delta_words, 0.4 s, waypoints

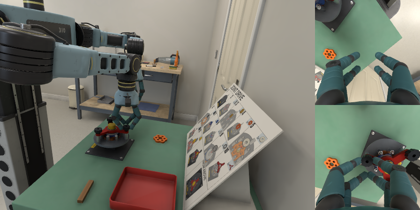R -91 305 605, 0 100 0, -98 0 -22, 20, tips 18 -19 130, 19 18 131, -19 6 127, -19 -6 127. L -91 261 806, 0 100 0, -57 0 82, 33, tips 19 24 131, 19 -24 131, -19 -24 131, -19 24 131. Base. Camera 403, 3 34 94, 100 -9 0

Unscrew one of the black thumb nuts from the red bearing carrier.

R right 16 near 4 cw 52 open 9t500496500i500505500m500504500r500496500 L right 0t500500500i500500500m500500500r500500500
